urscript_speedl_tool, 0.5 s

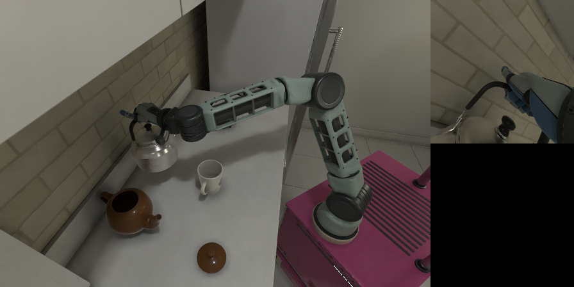R -268 445 585, -66 71 26, -59 -70 41, 0, tips 46 84 66, 19 33 51, 4 34 52, -10 32 49, -23 31 48. Camera 700, -2 68 73, 100 3 0

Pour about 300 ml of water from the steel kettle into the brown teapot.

speedl(in_tool([0.198, -0.017, -0.108, 0.02, 0.38, -0.26]), a=5)
rq_move(255)
set_thumb([0.000, 0.000, 0.000])
set_index([0.000, 0.000, 0.000])
set_middle([0.000, 0.000, -0.004])
set_ring([-0.002, 0.001, -0.004])
set_little([-0.001, -0.002, 0.000])
